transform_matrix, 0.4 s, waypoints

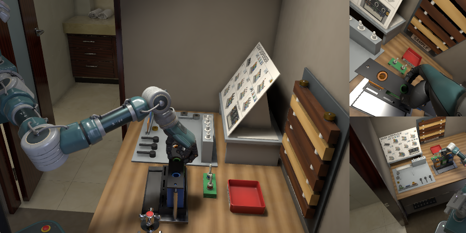R 393 -633 156, -10 15 -98, 71 -68 -18, 36, tips 16 22 124, 24 72 125, 7 73 125, -10 42 58, -22 42 52. Base. Camera -174 -1245 750, 59 66 -47, 75 -66 2
matrix: 0.693 0.713 -0.104 0.393 0.720 -0.678 0.148 -0.633 0.035 -0.177 -0.984 0.156; gripper: 0.036; thumb: 0.016 0.022 0.124; index: 0.024 0.072 0.125; middle: 0.007 0.073 0.125; ring: -0.010 0.042 0.058; little: -0.022 0.042 0.052
base: 0.000 0.000 0.000

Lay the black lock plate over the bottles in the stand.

matrix: 0.695 0.712 -0.100 0.393 0.718 -0.680 0.149 -0.634 0.038 -0.176 -0.984 0.153; gripper: 0.021; thumb: 0.017 0.031 0.122; index: 0.023 0.067 0.124; middle: 0.006 0.069 0.124; ring: -0.011 0.043 0.056
